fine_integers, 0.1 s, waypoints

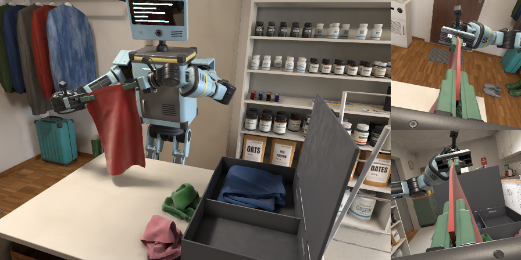R 533 -96 1195, 2 97 25, 100 -2 1, 3. L 536 76 1258, 0 -95 -31, -100 0 1, 3. Base. Camera 1453 667 1467, -90 -28 -35, -31 95 4
53342,-9568,119497,-10258,-10184,-13435,315,53641,7646,125777,14366,-14301,10409,295,0,0,0

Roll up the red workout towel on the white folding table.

54112,-10321,120538,-11192,-11196,-12886,78,54446,7936,124321,13236,-13076,11374,81,6,-12,0
